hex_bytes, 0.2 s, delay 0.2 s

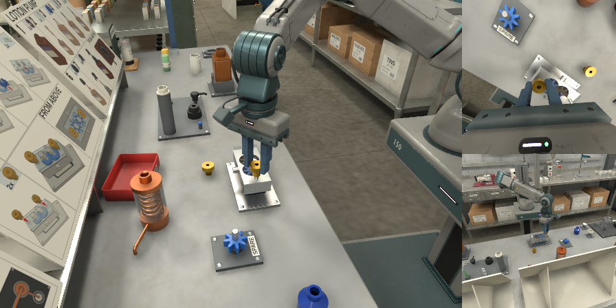R 37 398 530, -1 100 0, -78 -1 63, 29. Base. Camera 1296, -2 57 82, 100 4 0

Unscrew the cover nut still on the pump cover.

8108147F17E78087EDFF0800800800
